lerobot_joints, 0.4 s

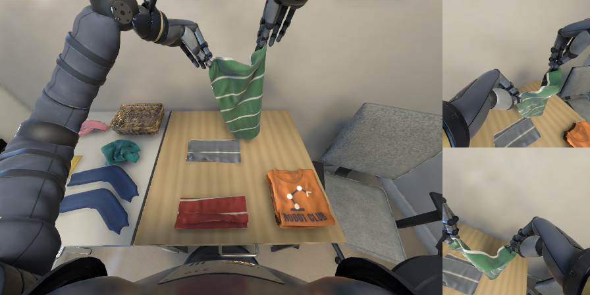R joints 133 35 -109 95 88 -63 70, 605 -109 1261, 17 19 -97, 98 -6 17, 0, tips 14 40 125, 21 51 126, 5 49 126, -13 47 121, -28 49 109. L joints 77 31 -44 99 71 -75 57, 582 33 1218, -2 -62 -78, -97 20 -12, 0, tips 13 -42 125, 17 -51 126, 3 -49 125, -13 -47 122, -27 -49 110. Torso joints 703. Base. Head 0 52. Camera 125 0 1407, 61 0 -79, 0 -100 0
{"right_j1.pos": 133.3, "right_j2.pos": 34.8, "right_j3.pos": -109.2, "right_j4.pos": 94.8, "right_j5.pos": 87.9, "right_j6.pos": -63.2, "right_j7.pos": 69.5, "right_grip.pos": 0, "right_thumb_x.pos": 13.8, "right_thumb_y.pos": 39.7, "right_thumb_z.pos": 125.3, "right_index_x.pos": 20.5, "right_index_y.pos": 50.7, "right_index_z.pos": 125.6, "right_middle_x.pos": 4.6, "right_middle_y.pos": 49.3, "right_middle_z.pos": 126.3, "right_ring_x.pos": -12.8, "right_ring_y.pos": 47.4, "right_ring_z.pos": 121.2, "right_little_x.pos": -27.8, "right_little_y.pos": 49.1, "right_little_z.pos": 109.2, "left_j1.pos": 76.6, "left_j2.pos": 31.2, "left_j3.pos": -43.5, "left_j4.pos": 99.4, "left_j5.pos": 71.2, "left_j6.pos": -74.8, "left_j7.pos": 57.4, "left_grip.pos": 0, "left_thumb_x.pos": 12.9, "left_thumb_y.pos": -42.3, "left_thumb_z.pos": 124.5, "left_index_x.pos": 17.3, "left_index_y.pos": -51.3, "left_index_z.pos": 125.6, "left_middle_x.pos": 3.2, "left_middle_y.pos": -48.8, "left_middle_z.pos": 124.7, "left_ring_x.pos": -12.6, "left_ring_y.pos": -47.3, "left_ring_z.pos": 122.1, "left_little_x.pos": -27.1, "left_little_y.pos": -49.0, "left_little_z.pos": 109.6, "t1.pos": 703.2, "forward.pos": 0.0, "left.pos": 0.0, "turn_left.pos": 0.0, "pan.pos": 0.0, "tilt.pos": 52.1}

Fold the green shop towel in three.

{"right_j1.pos": 130.7, "right_j2.pos": 39.6, "right_j3.pos": -107.5, "right_j4.pos": 96.7, "right_j5.pos": 91.6, "right_j6.pos": -56.4, "right_j7.pos": 59.1, "right_grip.pos": 0, "right_thumb_x.pos": 17.4, "right_thumb_y.pos": 66.8, "right_thumb_z.pos": 113.9, "right_index_x.pos": 19.8, "right_index_y.pos": 38.0, "right_index_z.pos": 120.1, "right_middle_x.pos": 4.7, "right_middle_y.pos": 40.8, "right_middle_z.pos": 122.2, "right_ring_x.pos": -12.8, "right_ring_y.pos": 47.3, "right_ring_z.pos": 121.1, "right_little_x.pos": -27.8, "right_little_y.pos": 49.3, "right_little_z.pos": 109.2, "left_j1.pos": 87.3, "left_j2.pos": 29.5, "left_j3.pos": -45.6, "left_j4.pos": 92.7, "left_j5.pos": 73.9, "left_j6.pos": -84.3, "left_j7.pos": 47.6, "left_grip.pos": 0, "left_thumb_x.pos": 17.7, "left_thumb_y.pos": -64.5, "left_thumb_z.pos": 115.2, "left_index_x.pos": 19.2, "left_index_y.pos": -36.9, "left_index_z.pos": 120.0, "left_middle_x.pos": 4.6, "left_middle_y.pos": -43.8, "left_middle_z.pos": 122.1, "left_ring_x.pos": -12.6, "left_ring_y.pos": -47.2, "left_ring_z.pos": 122.1, "left_little_x.pos": -27.0, "left_little_y.pos": -49.0, "left_little_z.pos": 109.6, "t1.pos": 702.6, "forward.pos": 0.2, "left.pos": 0.0, "turn_left.pos": 0.0, "pan.pos": 0.0, "tilt.pos": 52.0}
